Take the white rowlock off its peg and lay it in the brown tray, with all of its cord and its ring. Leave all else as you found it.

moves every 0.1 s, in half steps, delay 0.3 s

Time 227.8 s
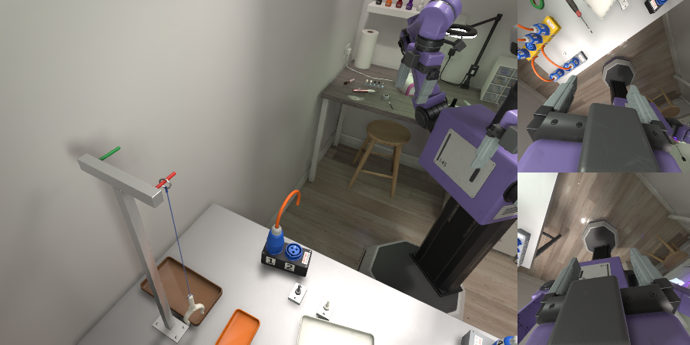C541 R611609464500600500473500596094e636592535 L612599359500600500474500597094e675587396

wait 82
B503500503
B510500512
B522500525
B534501538
L493506493 B544502549
L494506492 B553503559
R498500493 L500502494 B560503565
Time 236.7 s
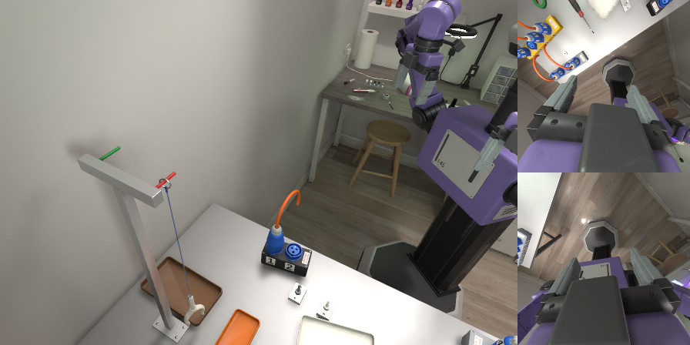C541 R606609459499600500469500595094e623592528 L613599354499600500469500595094e671587392

B564504570
B566505574
L503500497 B567505575
B566504571
R503500500 B562504567
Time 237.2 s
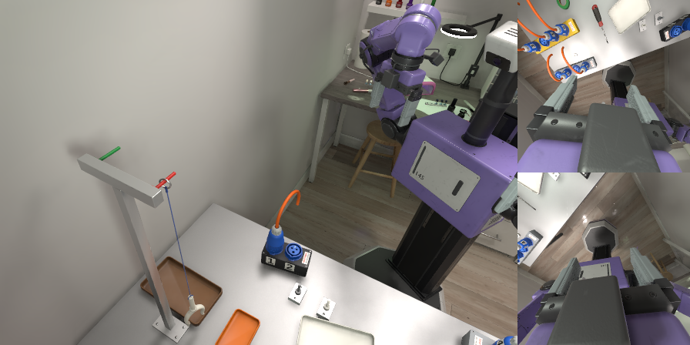C541 R581609425500600500448500585094e581592495 L612599324500600500448500585094e660587375

B556504562
L503498503 B548503552
B538502540
R503498506 L502498504 B527501528
B515501516
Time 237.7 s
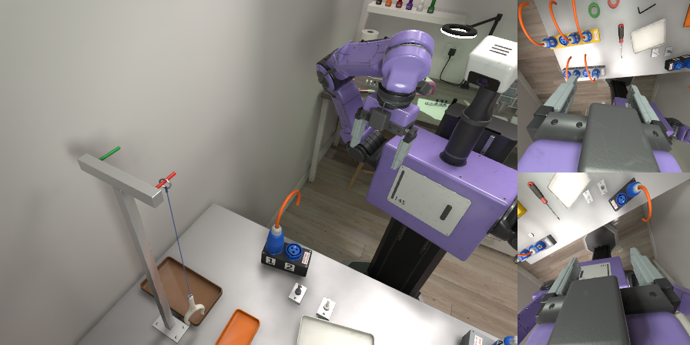C541 R564609384500600500428500569094e547592454 L619600293500600500428500570094e654587356

R502498510 L500496508
L500496508
hold
hold
hold
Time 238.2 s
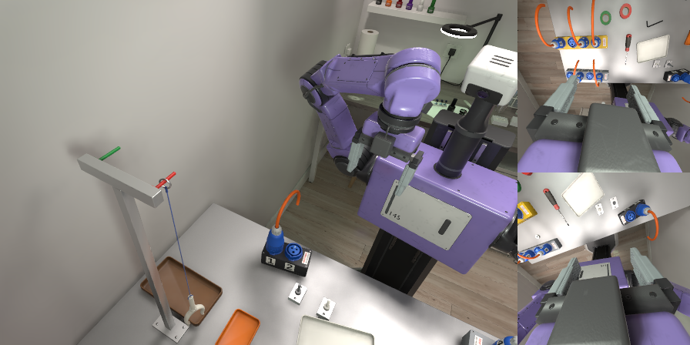C541 R561609371500600500423500564094e541592444 L622600285500600500424500565094e652587351

hold
hold
hold
R486496501496500502500 B500500500
R467490497492498506494
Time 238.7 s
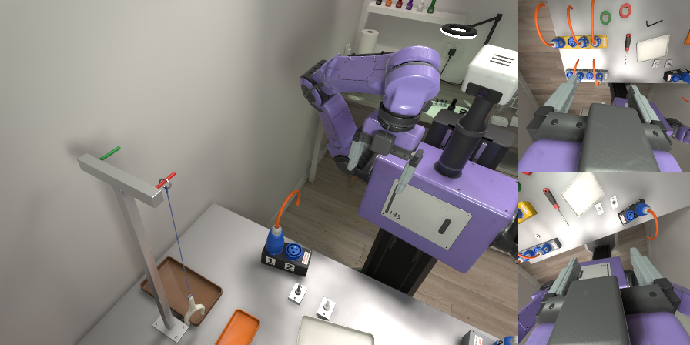C541 R561609371500600500423500564094e541592444 L622600285500600500424500564094e652587351

R442484496486498509500
R422478497482496514493
R401470496477496517500e457528515
R384466494471494520494
R372464492470494521500
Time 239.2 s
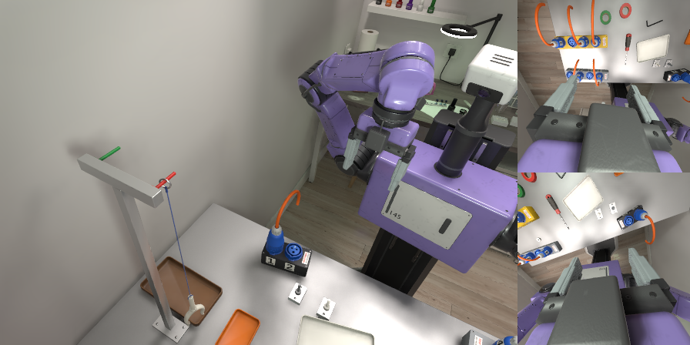C541 R552607371495600493422501563083e538594446 L622599285500600500424500564094e652587351

R369464489469494523495
R368462488469494523500
R370462485469494523494
R369462484469494523500
R370464479469494523495
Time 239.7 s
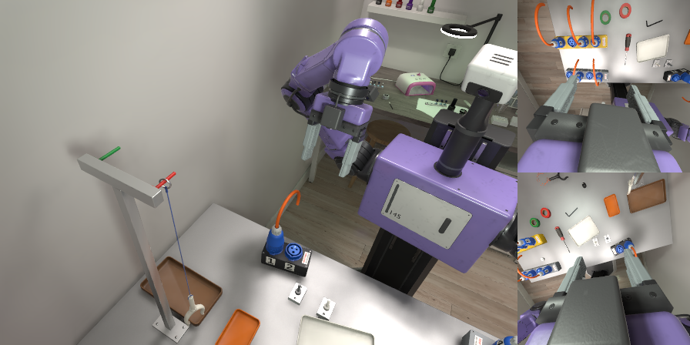C541 R527599370482594472419502559072e526603448 L622599285500600500424500564094e652587352

R370466477469494523500
R371468472467494524494
R371472467467494524500
R375476459467494524496e475542477
R392484453470494521500e479534473
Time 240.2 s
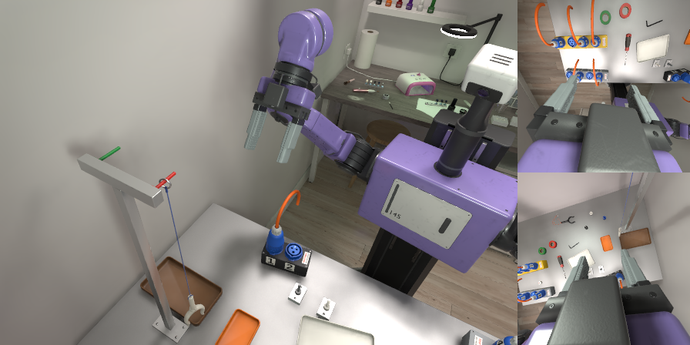C541 R498591366469581450416502555055e518613446 L622599285500600500424500564094e652587352

R413490450474496517500e485532475
R440496453479496514500
R461500459484498512500
R480502474
hold
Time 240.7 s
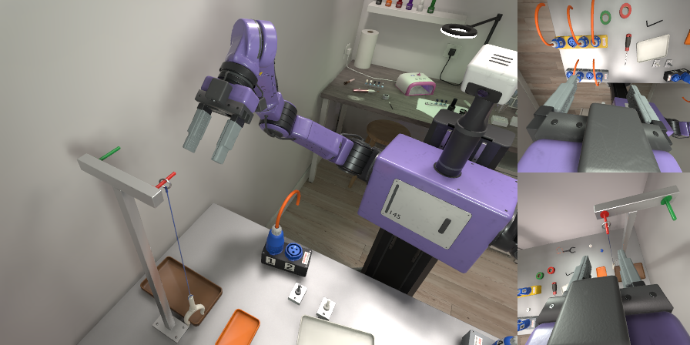C541 R471587356461562432414501550051e514620440 L622599285500600500424500564094e652587351

hold
hold
hold
hold
R494504489500500500495
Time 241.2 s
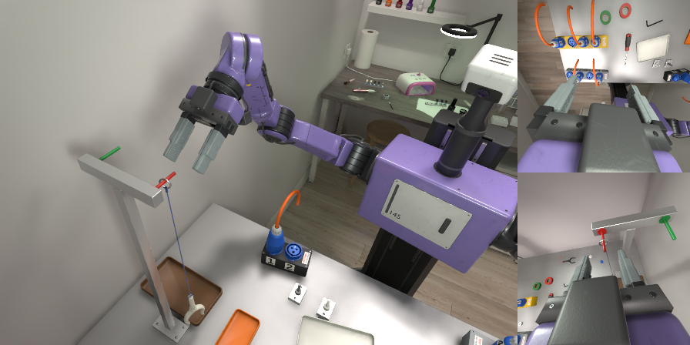C541 R469588352459557429413500550051e513621440 L622599285500600500424500564094e652587351

R488508478
R481512467500500500496
R477514463
R477514463500500500496
R480512468500500500494
R485508475
